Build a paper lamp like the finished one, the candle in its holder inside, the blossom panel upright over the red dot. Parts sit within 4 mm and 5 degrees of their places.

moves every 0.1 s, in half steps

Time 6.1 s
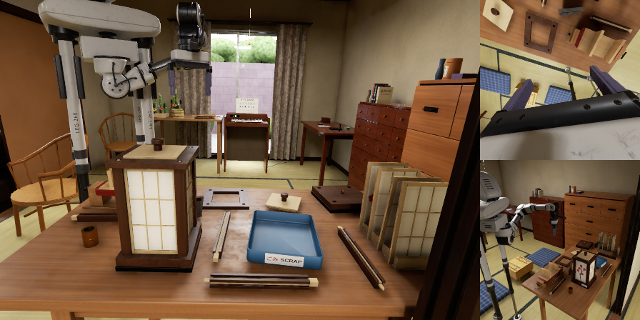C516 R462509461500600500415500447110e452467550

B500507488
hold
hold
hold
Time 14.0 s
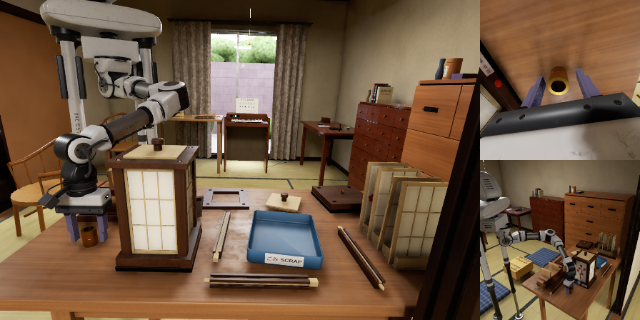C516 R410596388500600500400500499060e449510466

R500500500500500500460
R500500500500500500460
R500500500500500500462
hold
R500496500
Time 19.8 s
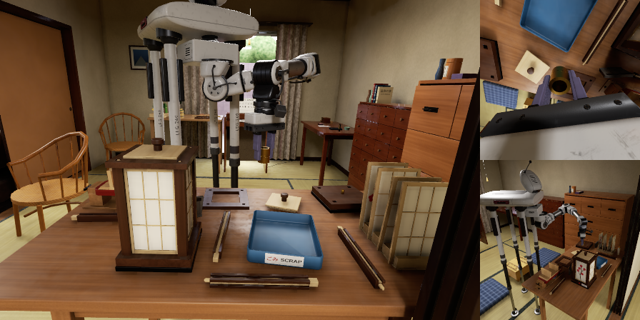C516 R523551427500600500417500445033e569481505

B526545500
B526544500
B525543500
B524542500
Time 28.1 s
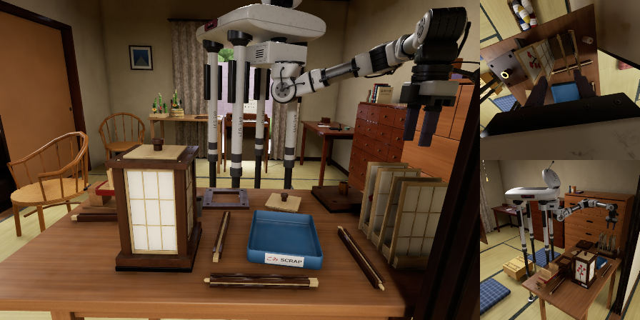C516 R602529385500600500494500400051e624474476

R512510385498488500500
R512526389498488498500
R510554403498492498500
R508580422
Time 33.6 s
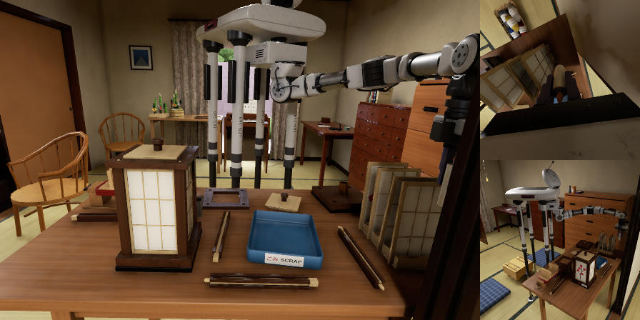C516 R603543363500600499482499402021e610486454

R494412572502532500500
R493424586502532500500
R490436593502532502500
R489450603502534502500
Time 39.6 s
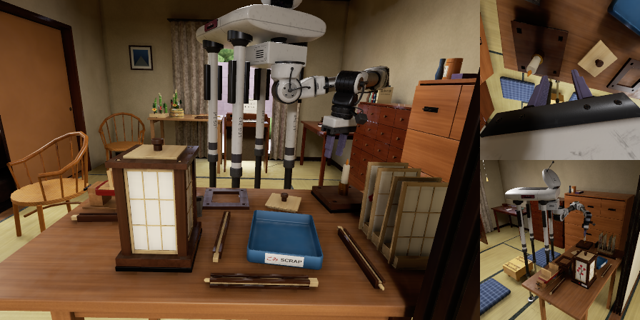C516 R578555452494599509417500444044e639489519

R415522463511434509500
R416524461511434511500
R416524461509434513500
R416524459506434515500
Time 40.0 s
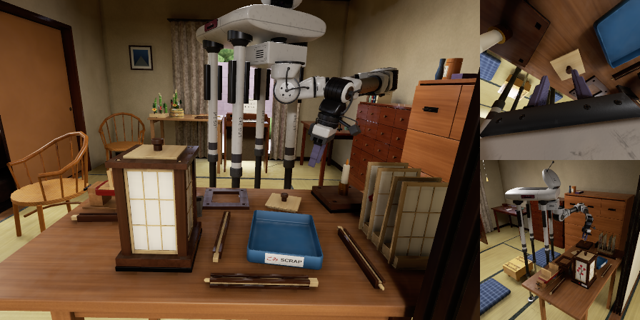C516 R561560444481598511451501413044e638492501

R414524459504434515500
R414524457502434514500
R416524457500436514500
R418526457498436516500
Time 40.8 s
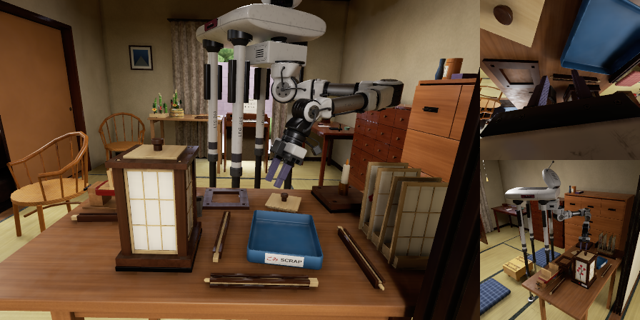C516 R526571426461591483542501409044e630503477

R423526452489434513500
R423526452489434513500e449580434
R425528452487434511500e435598433
R429528452485434510500
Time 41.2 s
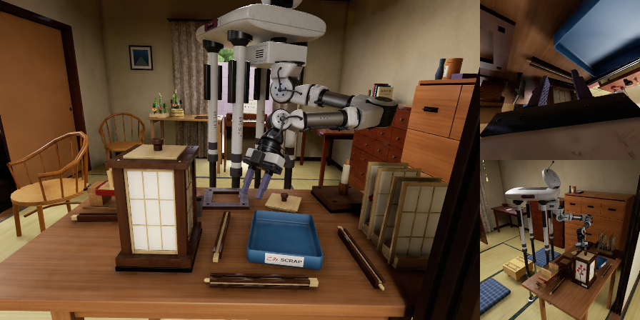C516 R510576416467585460578501438044e619518464

R431528452483434508497
R434528455483436506500
R440528459483440504497
R451528467486448502500
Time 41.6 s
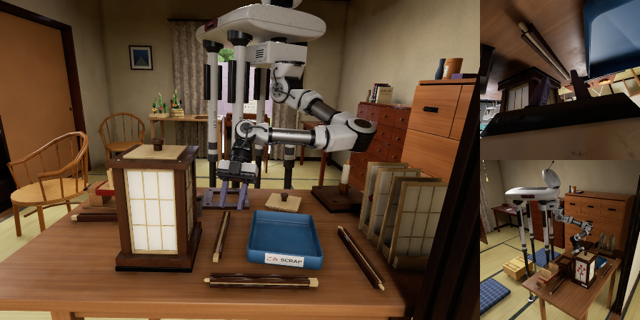C516 R496583408485579441597501477041e598536451

R465526474488456501500e415530463
R481516486492474499500e450506475
Re481496488
hold
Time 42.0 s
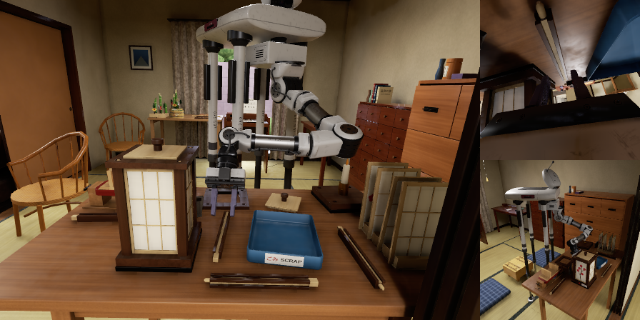C516 R493586405495577436600500492041e586539446

hold
R503528492
R505552488
R505554492e502502502
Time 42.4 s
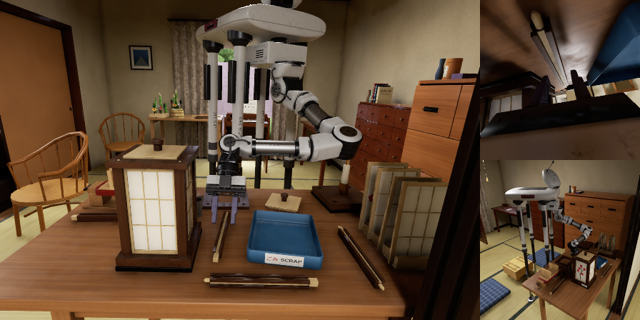C516 R493593404495577436600500492041e587541447

R502540498e497480490
R500522498e497478488
R500508500
hold
R500498500500500500460
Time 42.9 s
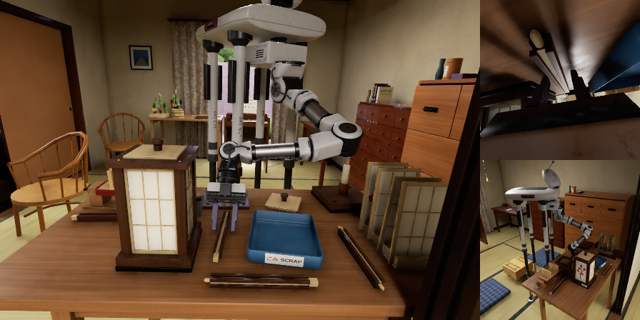C516 R493596404495577436600500492041e586538445

hold
R500500500
hold
hold
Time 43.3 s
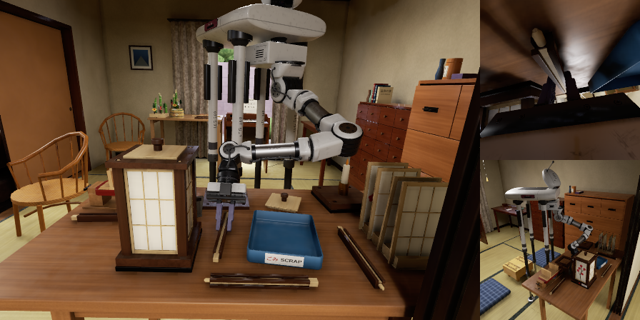C516 R493596404495577436600500492019e586538445

hold
R500496500
R500478500
R500458500
R500446500
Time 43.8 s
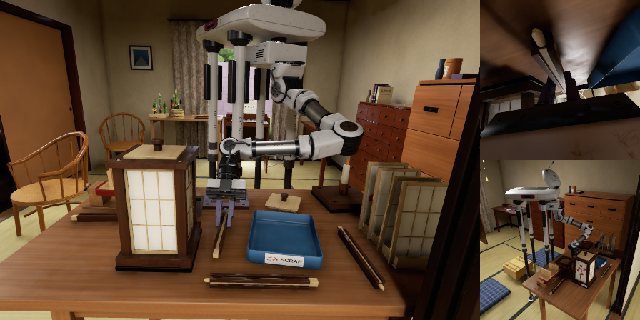C516 R493592404495577436600500492019e587537444

R500448500
R500468500
R500488500
hold
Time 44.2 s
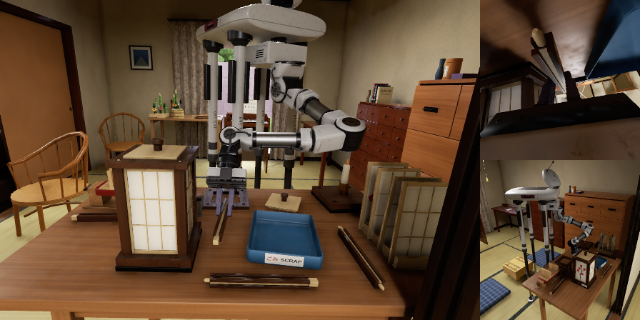C516 R493585404495577436600500492019e587534443

hold
R509474509510488501500
R524446521524474501500e494468485
R546434537534462502500e506430479
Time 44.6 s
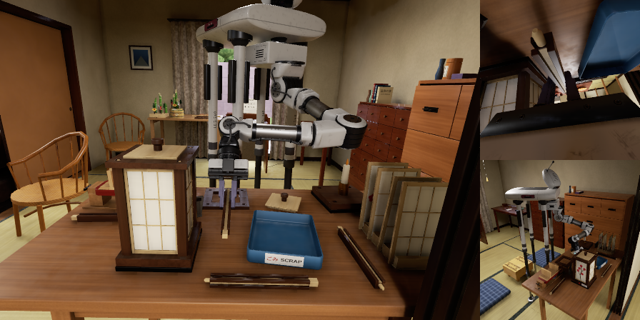C516 R497578407501583444600501504019e587532442

R565436551538458504500e525422489
R580444565539454508500e551428508
R587454572541452510500e566422521
R590462576541450514500e580424539
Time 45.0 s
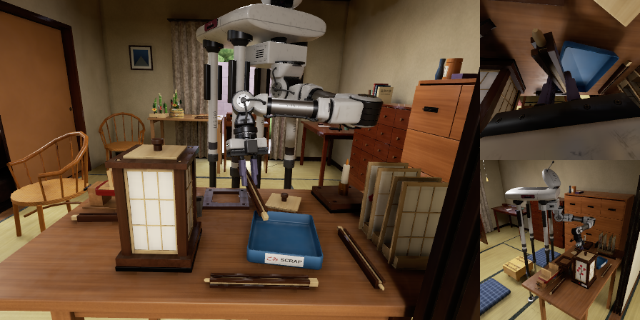C516 R513567420510595472593501536019e596516443

R590466578540450518500e590462560
R588470578540452522500
R588474578538452524500
R588476578535452528500
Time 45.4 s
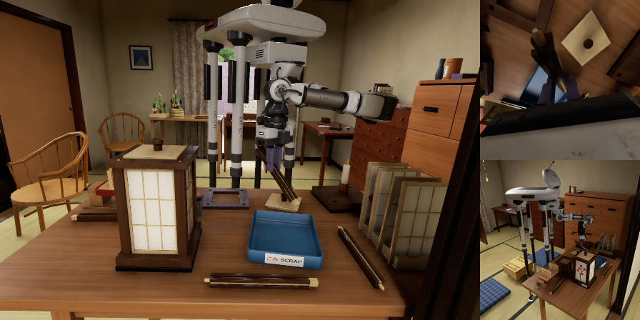C516 R532561436499600500575501566019e616514459

R586476576531450529500
R585476573529450533500
R585478573526452535500e565558678
R583480573522452539500e542566694
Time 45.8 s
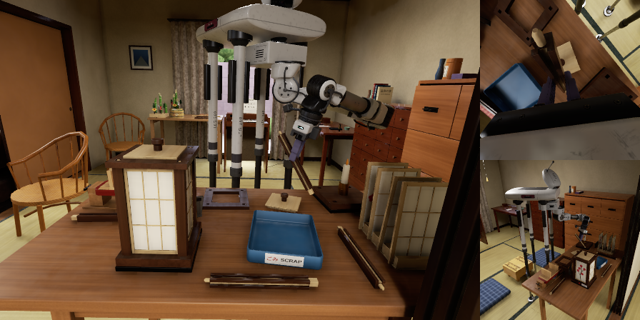C516 R549556451472595514548501588019e633523491

R583482569520452538500e520566703
R583482567516452540500e492562704
R586482565512452541500e464560701
R584486563508452541500e449536696
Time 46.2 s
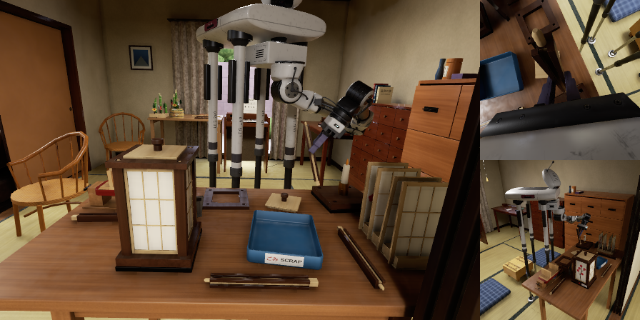C516 R567552464442581508515501599019e633537533

R578492557506456541500e439516675
R562508545502462536500
R545520529499468528500
R523518514500482514500
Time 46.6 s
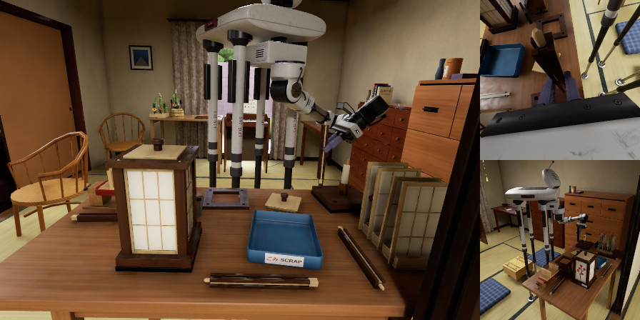C516 R579554472424565491489500599019e619543562

R508508505500494504500
R500502500500500500500
hold
R502500500
R504510498
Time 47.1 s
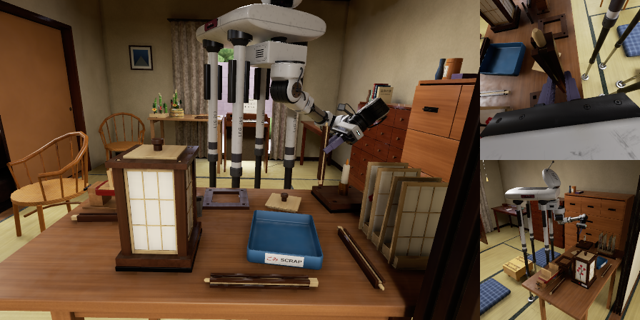C516 R579555472424565491488500599019e617544564

R504518496
R500518496
R498510498
R496506500
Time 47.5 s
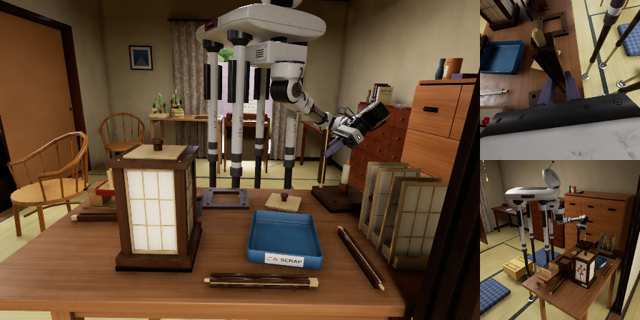C516 R579558472424564491488500599019e616545564

R496504500
R496506500
R496506500
R498506500
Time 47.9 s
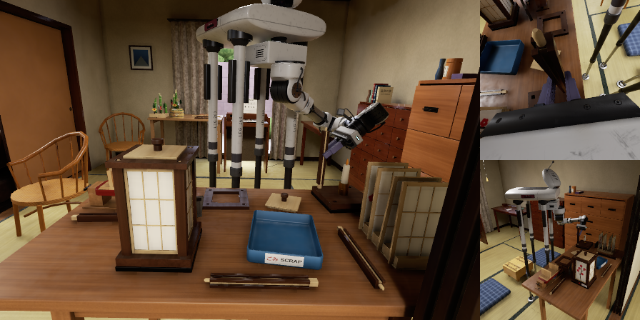C516 R578559472424565491488500599019e616545564

R500504500
R502504500
R502504500
hold
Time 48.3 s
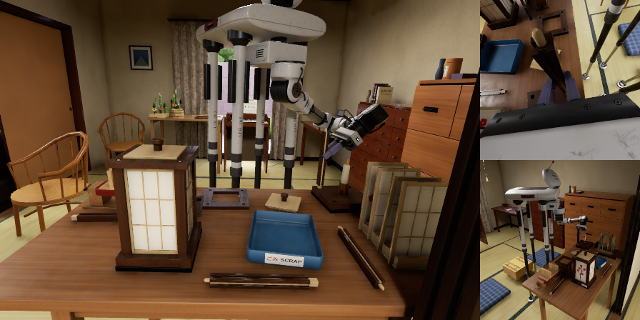C516 R579560472424565491488500599019e616545564

R500502500
hold
hold
R500506500
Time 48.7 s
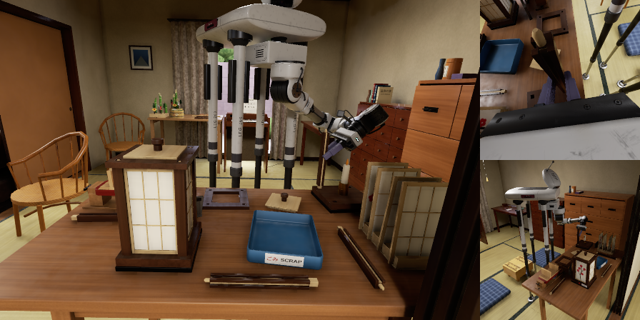C516 R579560472424565491488500599019e616546564

R500514500
R500516500
R500512500
hold
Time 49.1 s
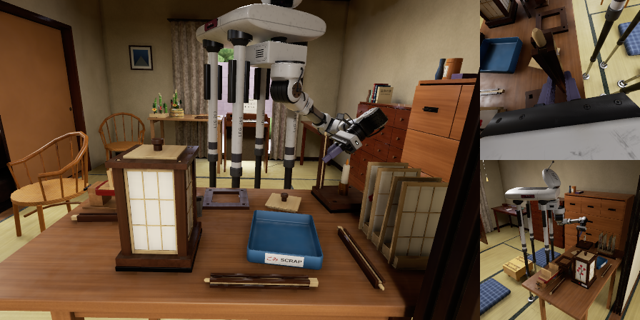C516 R578563472424564491488500599019e615547565

hold
R500502500500500500519
hold
hold
R500502500
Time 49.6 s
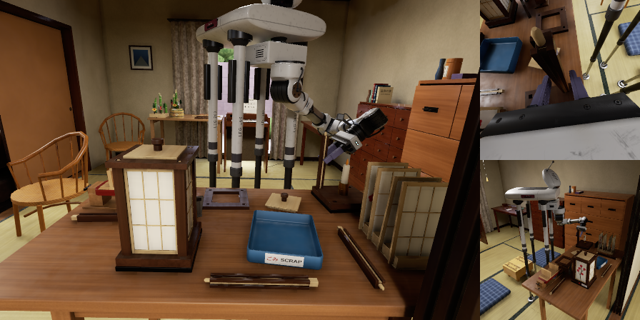C516 R578563472424564491488500599038e615547565

hold
hold
hold
hold
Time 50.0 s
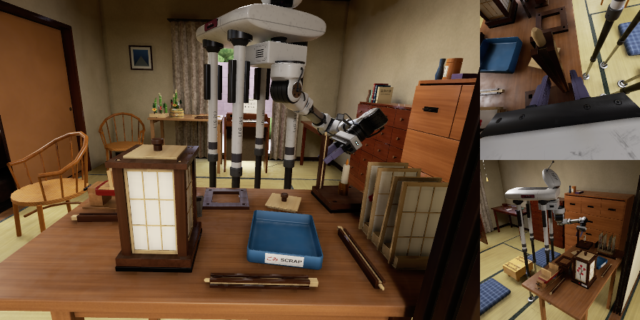C516 R578563472424564491488500599038e615547565

hold
hold
hold
hold
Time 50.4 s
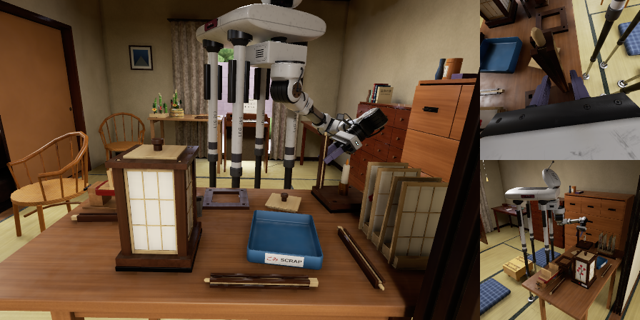C516 R578563472424564491488500599038e615547565

hold
R516482502e506496497
R534464504e515484496
R552446506e526460499
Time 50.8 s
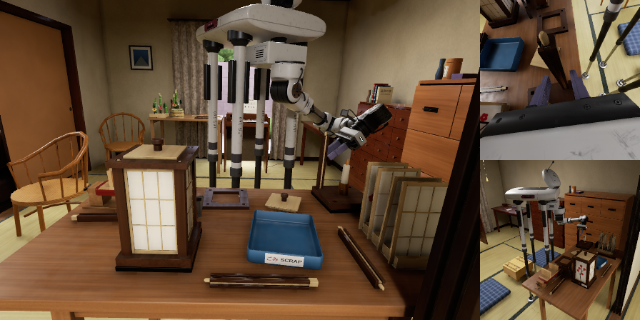C516 R583558472424564491488500599038e616545564

R560440502500498498500e538426506
R557454478503494486500e550416487
R548478451507490473500e552428463
R541498436510488467500e550442447
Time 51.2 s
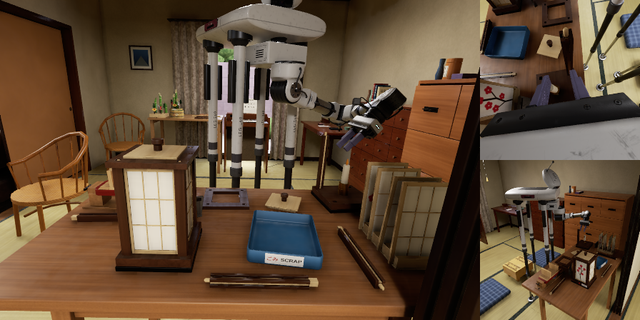C516 R594550466434574490483499599038e625530561

R543506432510486465500e544448442
R545510434510486465500e541446440
R545512434510488465500
R541514438509488469500
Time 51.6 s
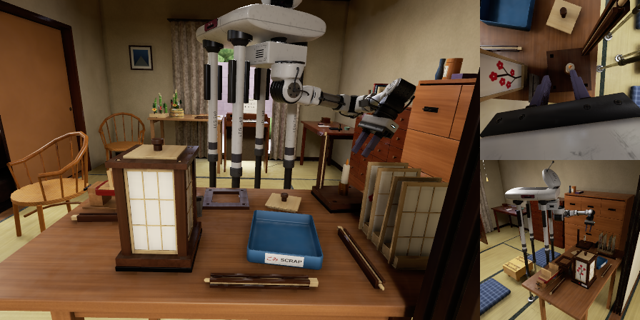C516 R603553452455589491474497597038e634519548

R536512446509488473500
R524508468506492483500
R509502489
hold
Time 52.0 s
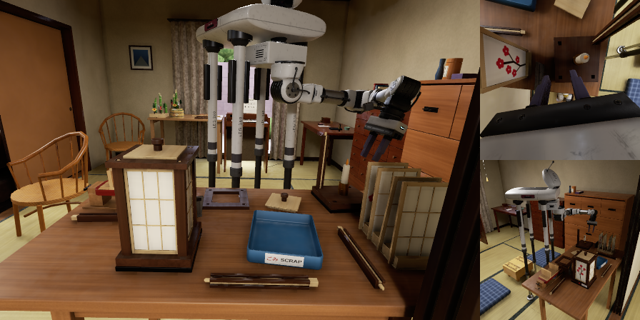C516 R607554446464593492469496595038e637512540

hold
B500499499
B501497493
B502493481
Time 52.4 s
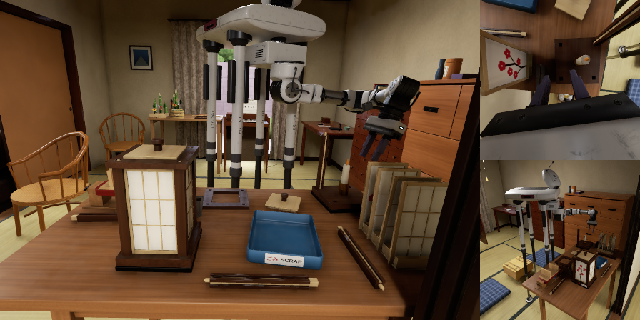C516 R605554445464593492470496595038e637512539

B504487466
B505481452
B506477442
B506474434
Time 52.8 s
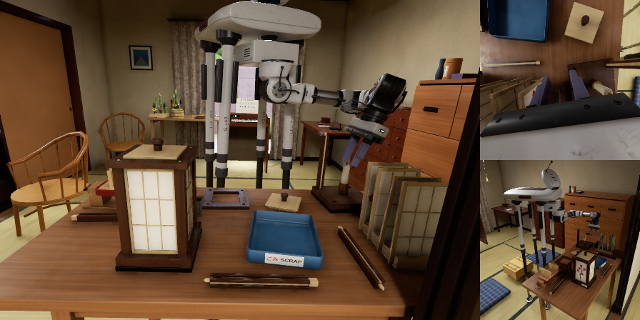C516 R580554428463593498484496599038e627512520

B507472428
B507472426
B507472427
R500500500 B506473431
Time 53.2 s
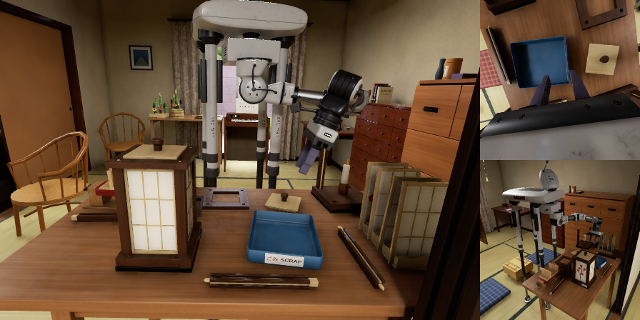C516 R539554410464593506506496600038e605512490

B506476438
B505480447
R502500500500500500500 B504484459
B503490472
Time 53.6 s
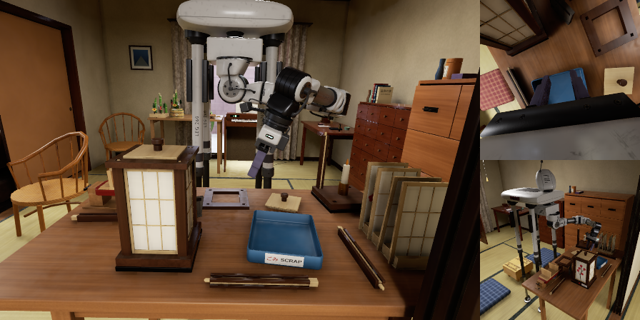C516 R510554403465593511520496598038e584512471

B502495487
hold
hold
hold
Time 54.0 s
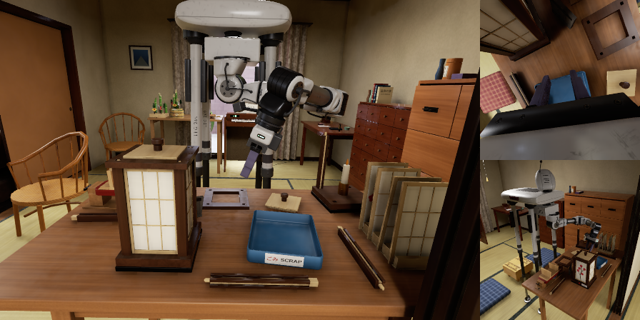C516 R508554403465593511521496598038e581512469

hold
R503508470500496486500
R506514440497490474500
R506518426498488466500
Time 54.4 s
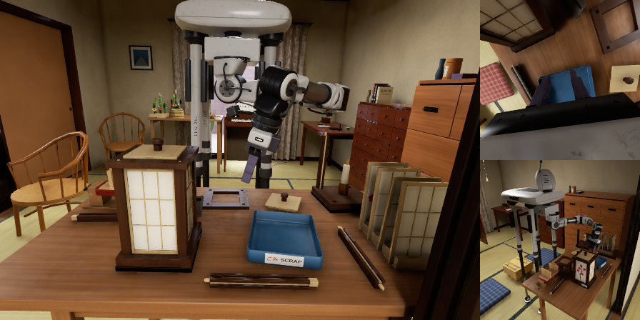C516 R508556395476597509516495599038e579508463

R508520426498486464500
R508522426498486464500
R508524428498486464500
R507526430500488464500
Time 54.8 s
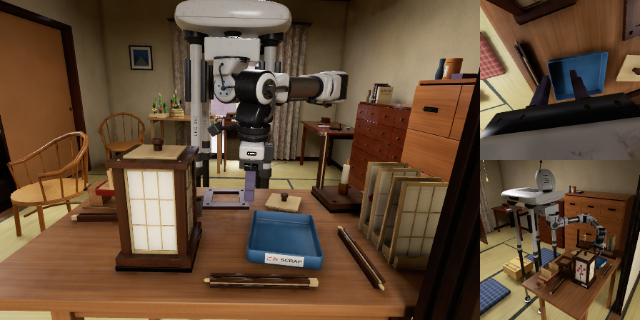C516 R509561380501600507505493600038e570500446

R509528431502488466503e440488421
R509532433502488466500
R507536436504486464500
R506540442504486464500
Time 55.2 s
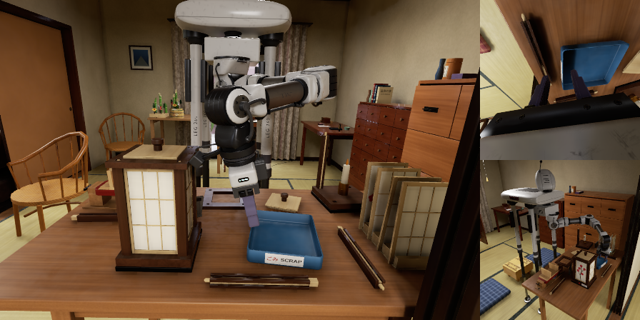C516 R511568366525596511493490599041e557498429

R508546447504488464500
R509554455506488464500
R506558464508488467500
R507562477507488469500
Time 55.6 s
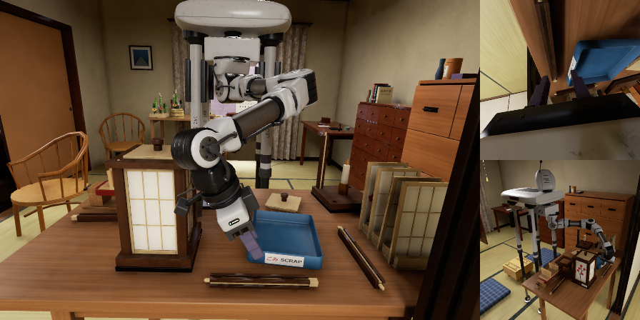C516 R513579357547586519482488598041e540502417

R505556488507490471500
R504536496504494482500
hold
R502500500
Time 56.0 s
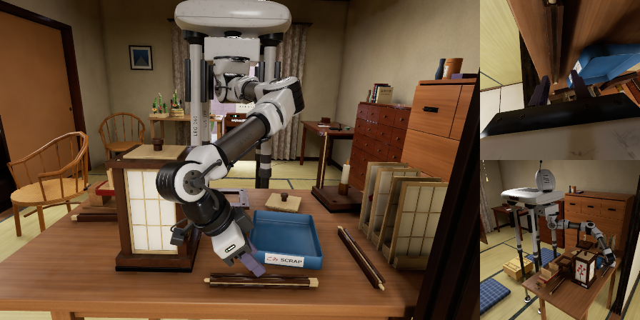C516 R513585356555580523477488597041e531507412

hold
R500504500
R506520503500502500500
R512538505
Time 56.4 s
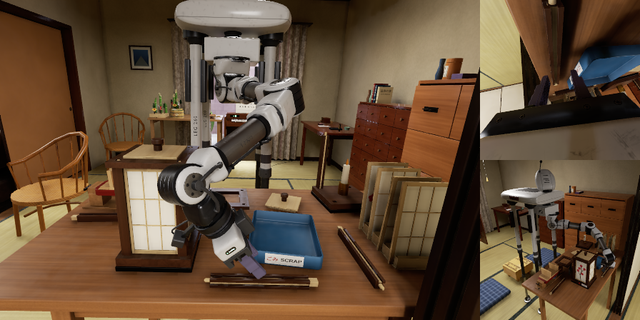C516 R514588357555580522478488597041e531508412

R510546503502502500500
R504546500
R500536500500502500500
R500524500
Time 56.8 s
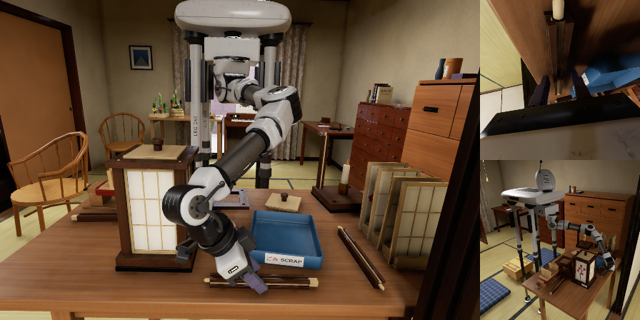C516 R515596357555580523479488597041e530513412

R500512500
hold
hold
R500506500500500500460
hold
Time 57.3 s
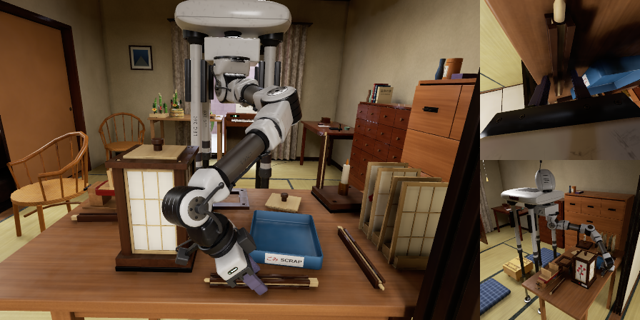C516 R515597357556580522479489597041e530513412

hold
hold
hold
hold
R500500504
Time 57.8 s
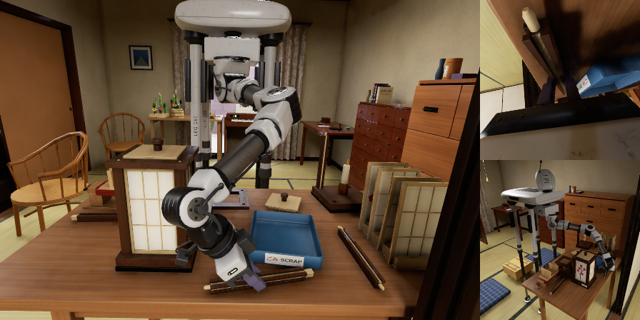C516 R515597357556580521479489597019e530513412

R500482504
R500460502
R500444500
R500448500
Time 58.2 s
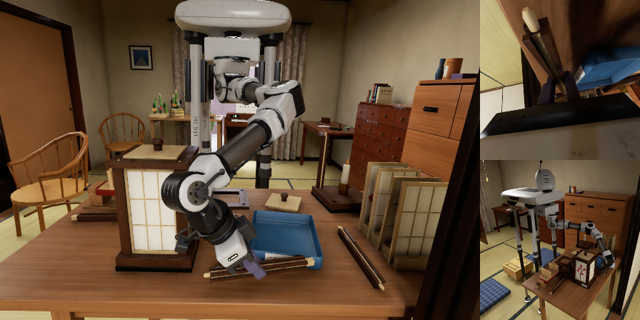C516 R515589357556580522479488597019e531509413

R500466500
hold
hold
hold
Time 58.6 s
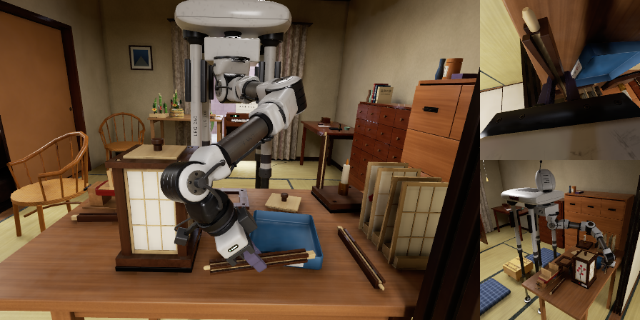C516 R515586357555580522479488597019e532507413

R500468498499508508500
R502434496496518518500
R507410493495524524500
R513406495497526526500
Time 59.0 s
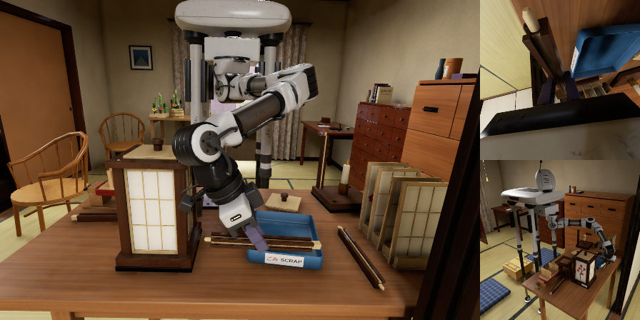C516 R516572356547587513493489599019e540499417

R521406496499526526500
R530410501499526528500
R543416511499526528500e568466560
R554424520501526526500e571478568
